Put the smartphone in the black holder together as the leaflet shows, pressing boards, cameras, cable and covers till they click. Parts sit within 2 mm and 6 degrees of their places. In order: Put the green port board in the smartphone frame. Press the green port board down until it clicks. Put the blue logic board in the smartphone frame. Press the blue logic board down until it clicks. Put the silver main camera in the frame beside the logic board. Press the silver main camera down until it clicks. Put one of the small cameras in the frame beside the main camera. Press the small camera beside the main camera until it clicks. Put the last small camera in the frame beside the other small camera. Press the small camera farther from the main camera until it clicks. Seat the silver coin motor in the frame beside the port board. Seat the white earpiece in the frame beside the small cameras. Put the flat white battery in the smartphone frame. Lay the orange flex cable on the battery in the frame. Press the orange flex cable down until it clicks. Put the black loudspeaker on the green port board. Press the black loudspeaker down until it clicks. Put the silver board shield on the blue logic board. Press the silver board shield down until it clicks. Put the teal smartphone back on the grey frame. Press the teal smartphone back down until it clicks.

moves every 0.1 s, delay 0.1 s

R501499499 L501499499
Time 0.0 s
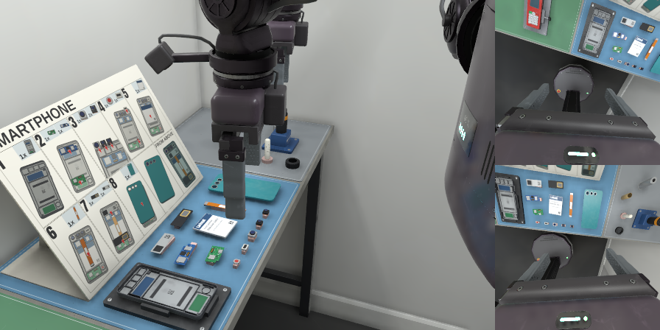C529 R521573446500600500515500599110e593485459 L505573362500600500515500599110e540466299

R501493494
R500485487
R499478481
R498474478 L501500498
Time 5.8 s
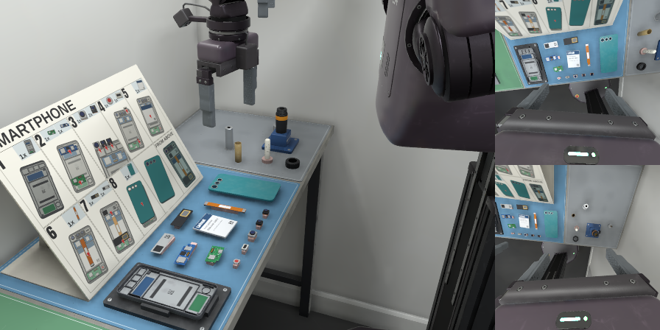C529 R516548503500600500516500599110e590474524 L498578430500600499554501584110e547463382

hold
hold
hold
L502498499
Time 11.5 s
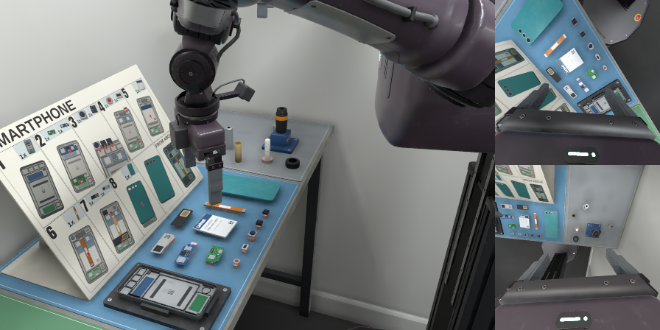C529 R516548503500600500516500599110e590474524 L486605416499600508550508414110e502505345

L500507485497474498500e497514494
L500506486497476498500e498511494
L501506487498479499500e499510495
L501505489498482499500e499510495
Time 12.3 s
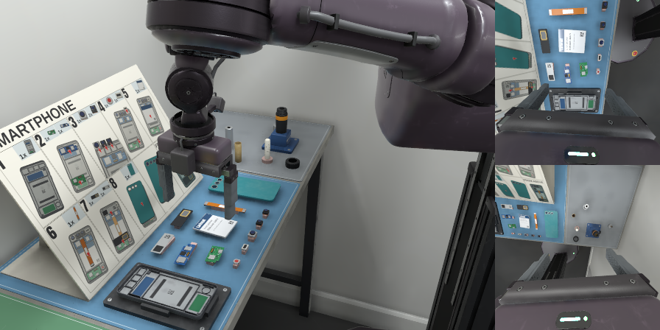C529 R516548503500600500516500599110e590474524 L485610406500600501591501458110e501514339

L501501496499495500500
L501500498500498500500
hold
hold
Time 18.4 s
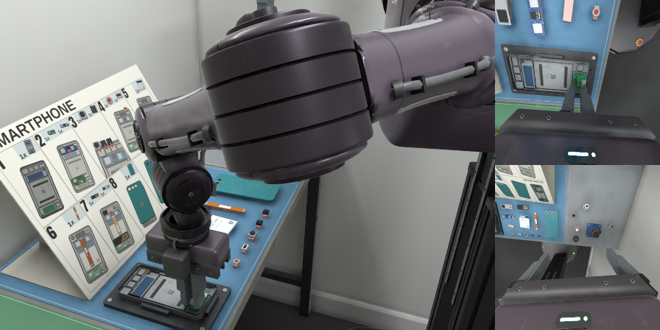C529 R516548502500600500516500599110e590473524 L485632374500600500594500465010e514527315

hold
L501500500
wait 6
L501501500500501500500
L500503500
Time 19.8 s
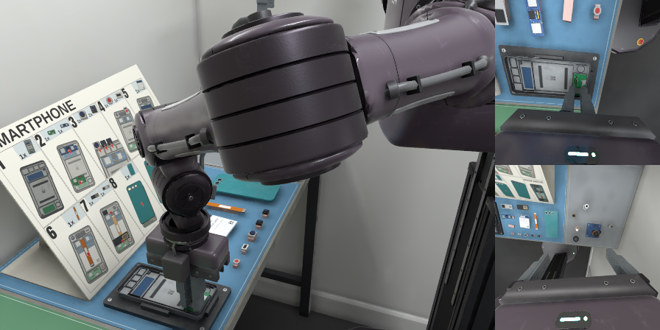C529 R516548502500600500516500599110e590473524 L485634374500600500593500464010e513528316

hold
hold
hold
hold
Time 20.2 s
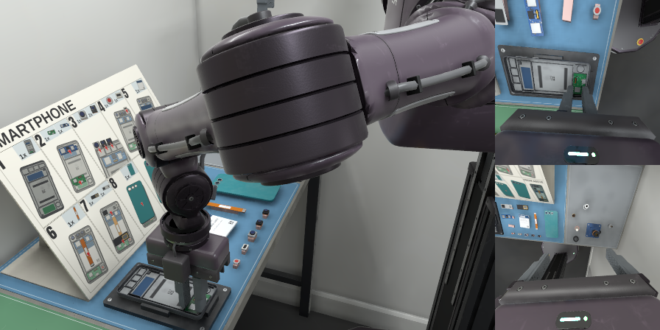C529 R516548502500600500516500599110e590473524 L485634374500600500593500464016e513528316

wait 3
L501499500500500501484
hold
L501500500500500500500
hold
hold
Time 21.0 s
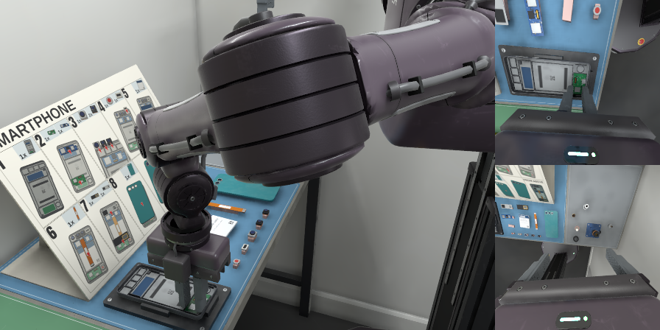C529 R516548502500600500516500599110e590473524 L485634374500600500593500464016e513528316

hold
L502500502
L504500507
L504502508
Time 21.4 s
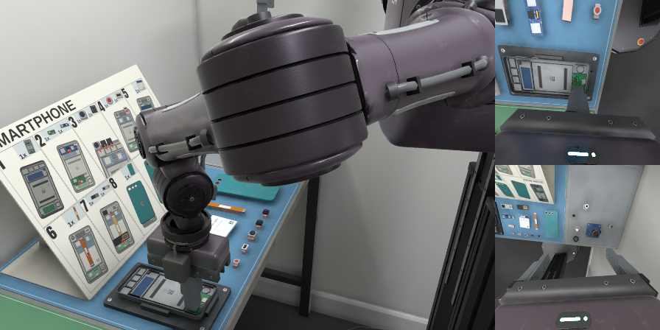C529 R516548502500600500516500599110e590473524 L485634374500600500593500464000e513528316

L502505504
L501506501
L501508500
L501509500
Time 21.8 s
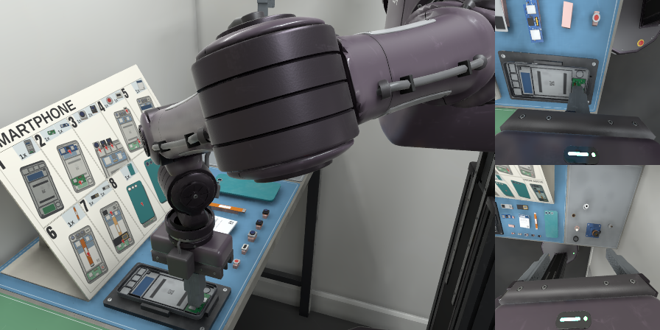C529 R516548502500600500516500599110e590473524 L486634376500600500593500464000e512528317

hold
hold
L501500501
L501492502501499500518
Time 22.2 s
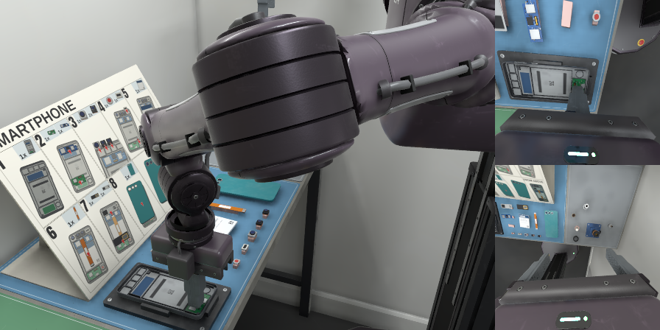C529 R516548502500600500516500599110e590473524 L486635376500600499593500464000e511529318

L499485509501498500500
L498482518500497500500
L495486528500497500500
L492491535500496500500e479495529
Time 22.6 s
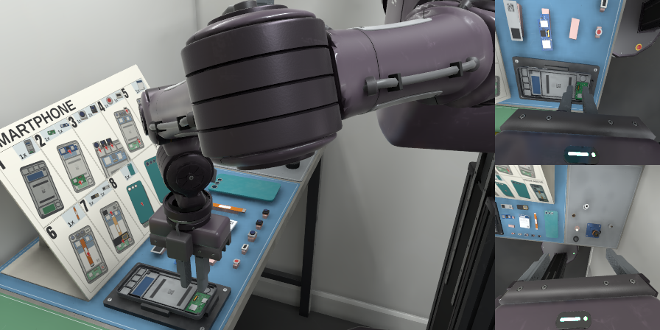C529 R516548502500600500516500599110e590473524 L485629382500600500595500467018e510527319

L492496538500496500500e478496533
L492498538500496500500
L492501538500496500500
L493504537500496500500
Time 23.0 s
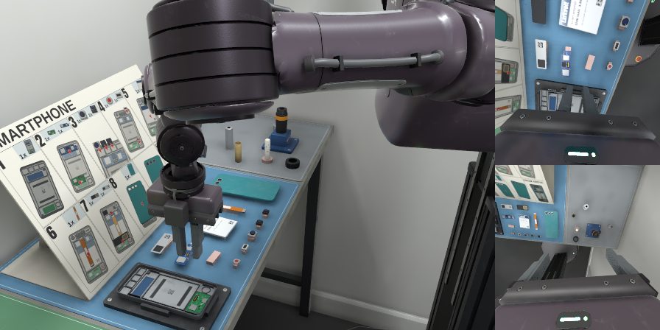C529 R516548503500600500516500599110e590473524 L481628399500600500596500473018e501526333

L494505531
L496507523
L498507514
L499505506
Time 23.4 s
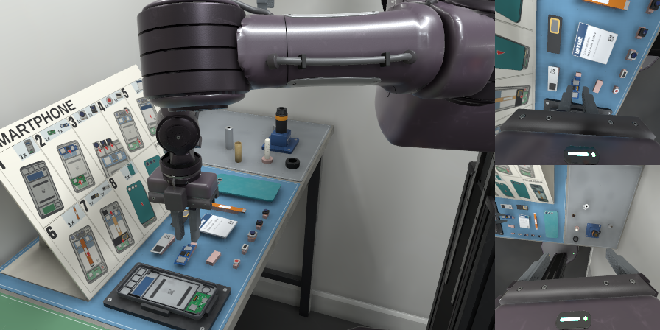C529 R516548503500600500516500599110e590474524 L479631412501600499597499476018e496529347

L500502502
L501501500
hold
hold
hold
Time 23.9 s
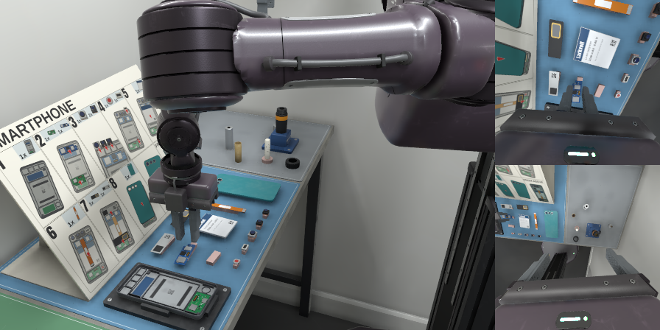C529 R516548503500600500516500599110e590474524 L478632413500600500597500476018e495530349

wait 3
L500505499
L500511499
L501512499
L501509499
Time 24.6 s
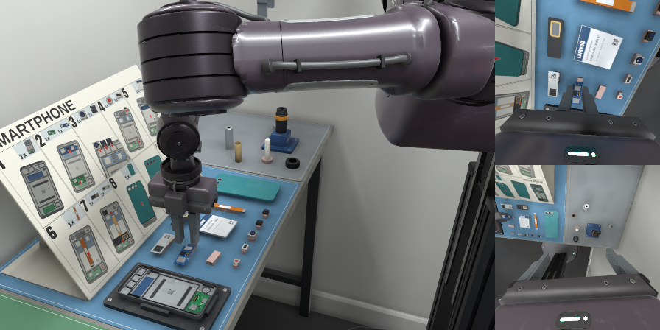C529 R516548503500600500516500599110e590474524 L478634413500600500597500476018e495531349

L501506499e499501503
L501503499
hold
L501500499500500501492
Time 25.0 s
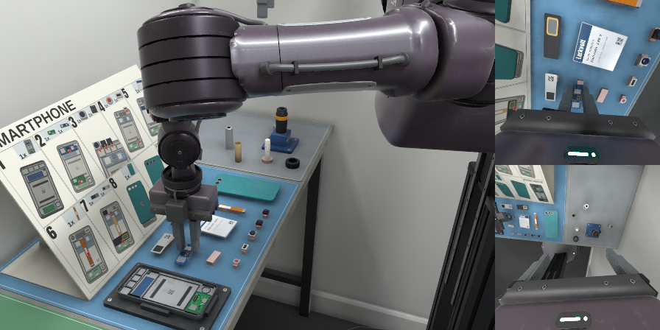C529 R516548503500600500516500599110e590474524 L478637412500600500597500476018e495532350

hold
hold
hold
hold
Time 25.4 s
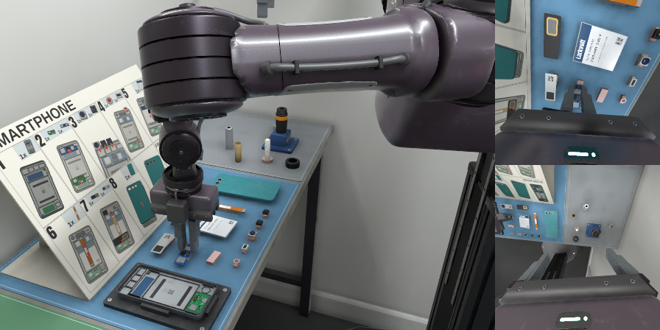C529 R516548503500600500516500599110e590474524 L478637412499600500597500476013e495532350

hold
L500501500501500500497
hold
L500501499500500500500
hold
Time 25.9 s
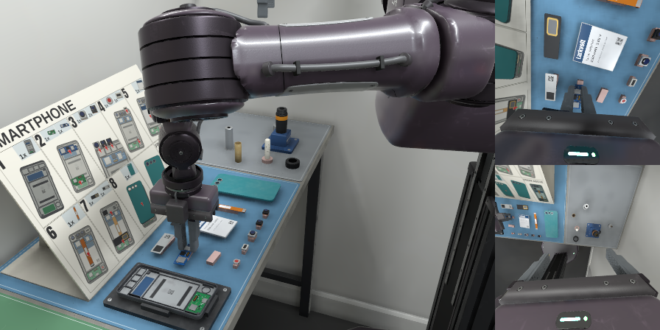C529 R516548503500600500516500599110e590474524 L478637412500600500597500476012e495532349

hold
L501497499
L501494499
L500494500
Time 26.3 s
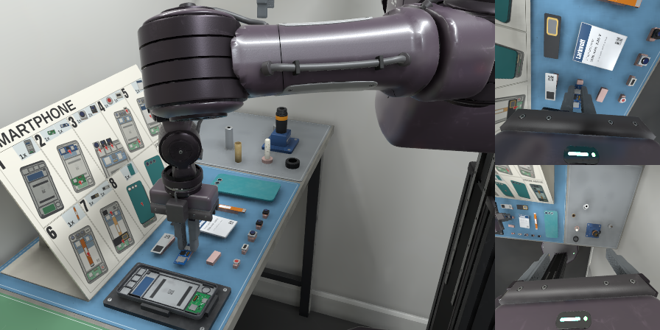C529 R516548503500600500516500599110e590474524 L478637412500600500597500476012e495532349

L500494499
L498488494500502500500
L494483487500504500500
L489484479500505500500
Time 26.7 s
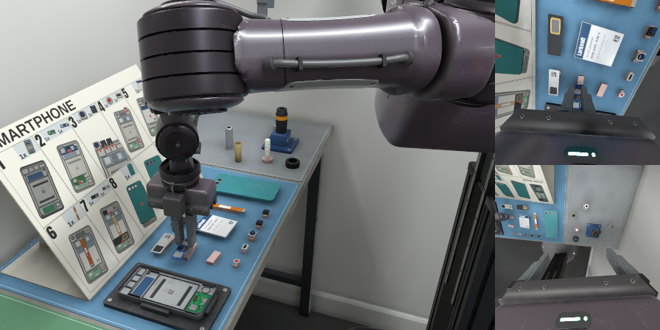C529 R516548503500600500516500599110e590474524 L477632411500600500596500474012e495530348

L485489472500505500500
L483495468500505500500
L482498469500505500500e507493484
L485503473500503500500
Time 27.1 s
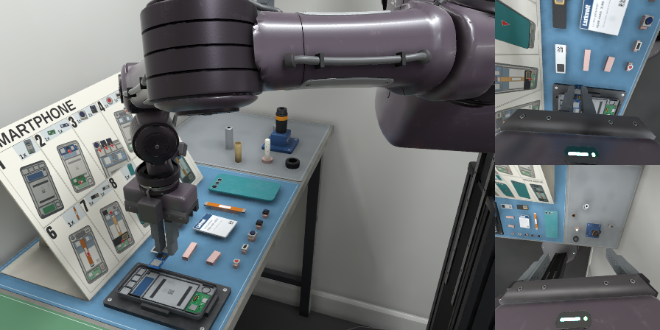C529 R516548503500600500516500599110e590474524 L470629399500600500594500466012e498527340

L489505479
L494507487
L497506494
hold
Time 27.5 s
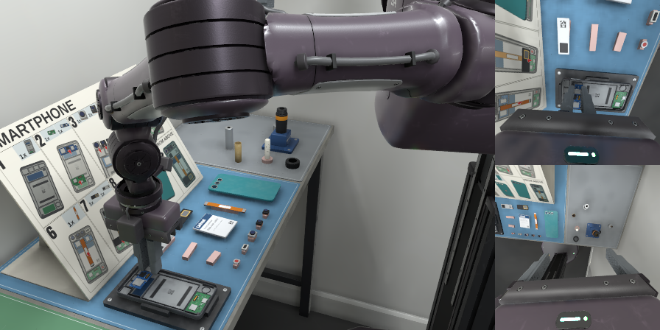C529 R516548502500600500516500599110e590474523 L465631391500600500594500465012e500526336

hold
L501500500
hold
hold
L501499499
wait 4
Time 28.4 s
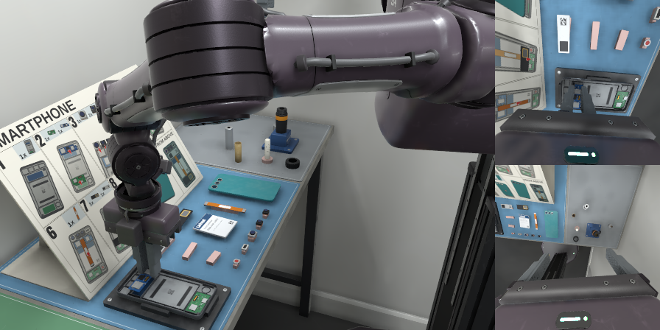C529 R516548503500600500516500599110e590474523 L465632391500600500594500465012e500527336

hold
L501503500
L501506500
L501506500500499500500
L501504500500499500506
L501502500
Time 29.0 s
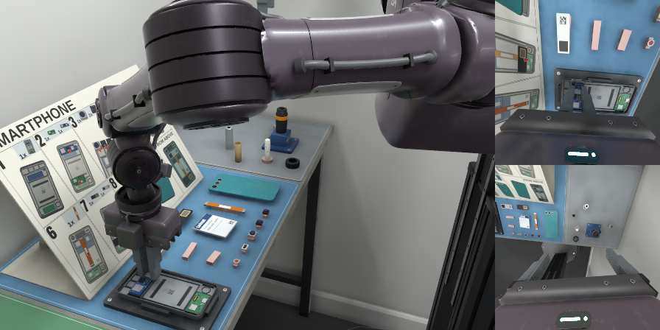C529 R516548503500600500516500599110e590474523 L465634391500600500594500465012e500528336

hold
hold
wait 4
L501498500
L501496500500500500482
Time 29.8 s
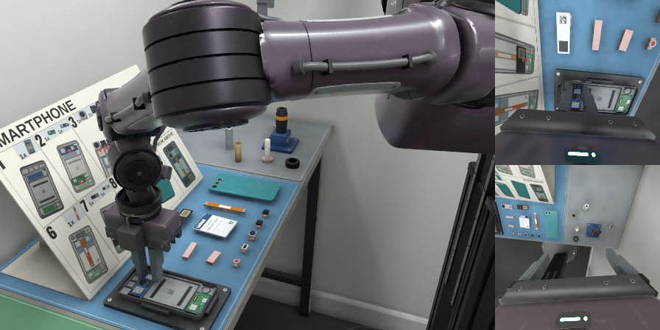C529 R516548503500600500516500599110e590474523 L465635391500600500594500466018e500529336

hold
hold
hold
hold
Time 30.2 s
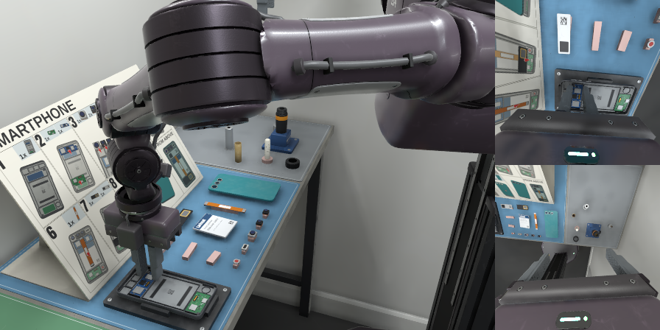C529 R516548503500600500516500599110e590474523 L465634391500600500594500466018e500528336

hold
L501500498
L498501492
L495502486
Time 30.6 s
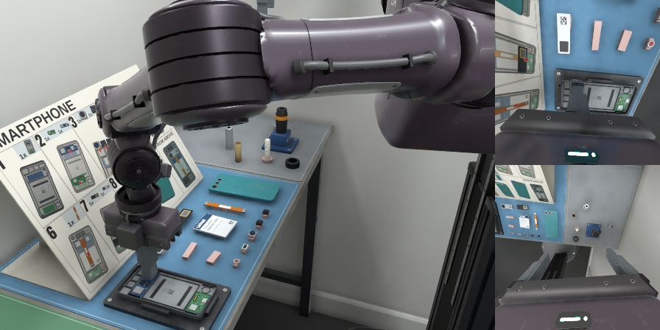C529 R516548503500600500516500599110e590474523 L465634391500600500594500466000e500528336

L497504489
L499506496
L500508498
L500509498
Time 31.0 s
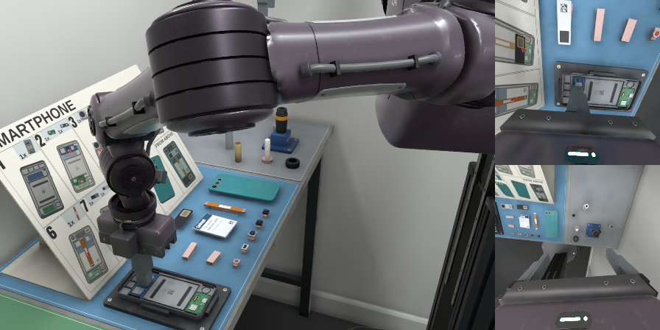C529 R516548503500600500516500599110e590474523 L463635388500600501594500466000e500529334

hold
hold
L500501498
L501492499499500500527
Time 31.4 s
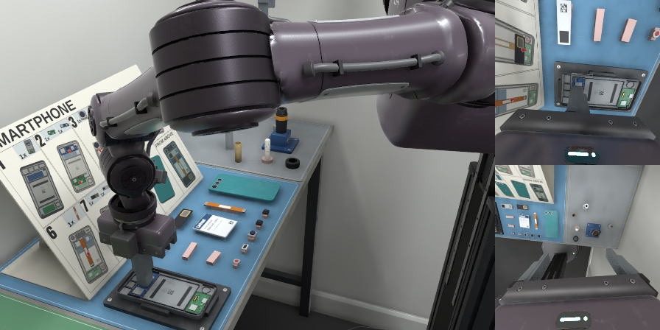C529 R516548503500600500516500599110e590474523 L463635388500600501594500466000e500529334

L508485504
L518482512500500501500e501489500
L529486521
L537490529
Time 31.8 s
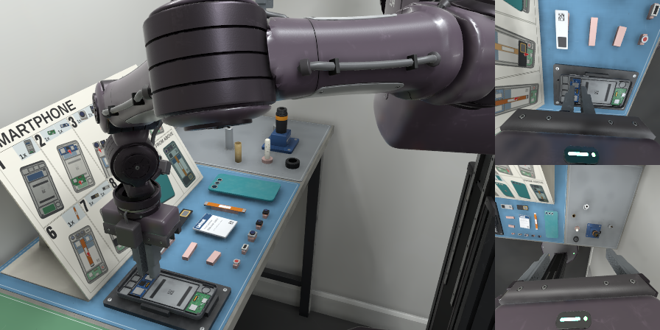C529 R515548502501600500516500599110e590474523 L467630390500600500594500465018e501526333

L541495532500501500500
L542497533
L542499534
L542501533e489502528
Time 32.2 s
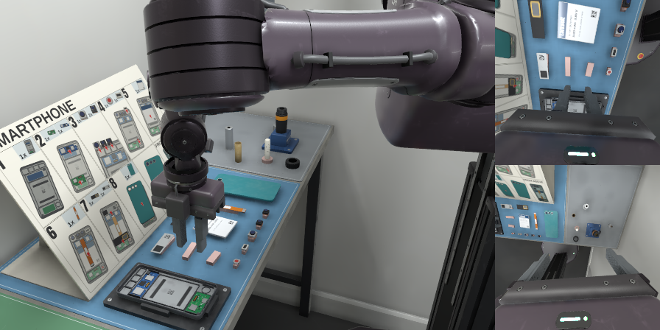C529 R516548503500600500516500599110e590474524 L484627403499600500594501465027e499526338

L541503531
L537504529
L530505523
L522506515
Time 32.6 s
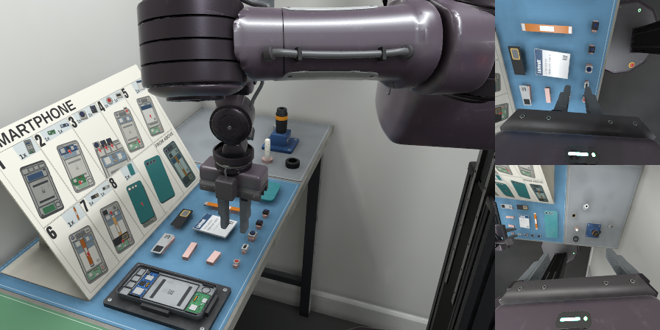C529 R516548503500600500516500599110e590473524 L502628417499600500594501465027e495528351

L513506508
L507505504
hold
hold
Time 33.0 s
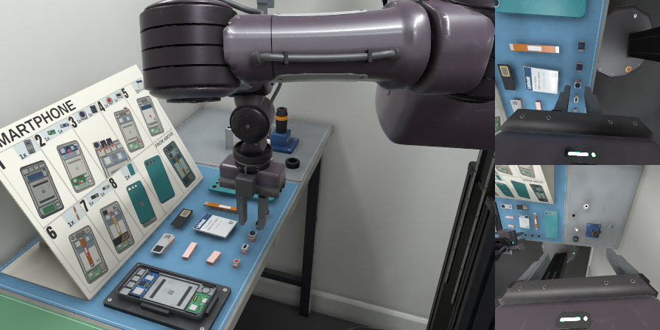C529 R516548503500600500516500599110e590473524 L508631422500600500594500465027e493531357

hold
hold
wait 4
L501505499500499500500
L500511499500497500500
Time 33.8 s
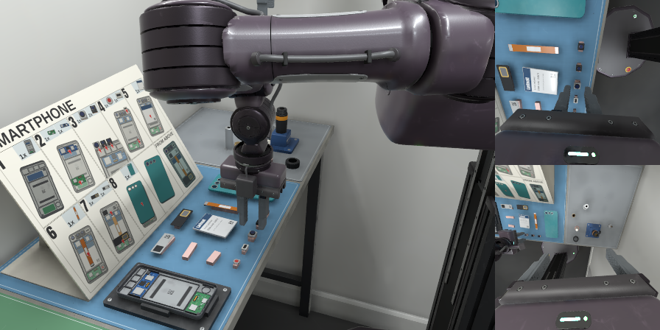C529 R516548503500600500516500599110e590473524 L508631422500600500594500465027e493531357

L500511499
L500508499500499500500
L501506499
L501503500
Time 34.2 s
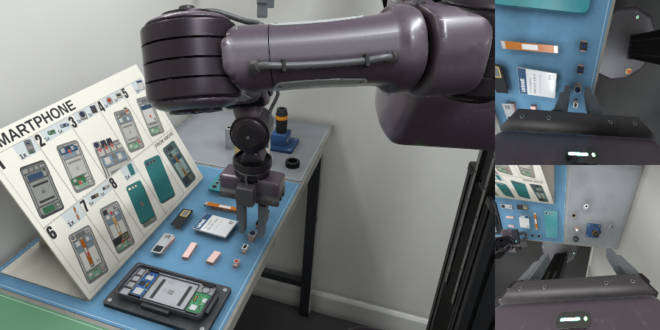C529 R516548503500600500516500599110e590473524 L508636422500600500595500468027e493534358

L501501500
hold
hold
L500499499500500500485
hold
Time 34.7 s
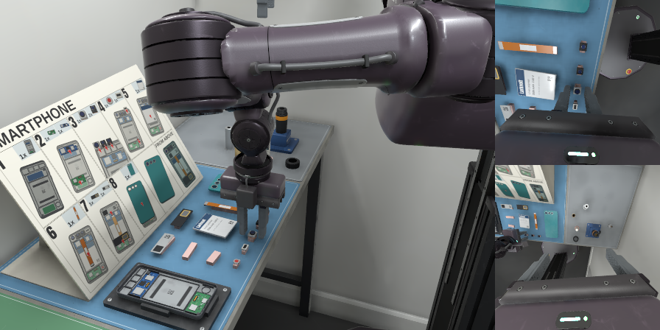C529 R516548503500600500516500599110e590473524 L508637422500600500595500467027e493535358

hold
hold
hold
hold
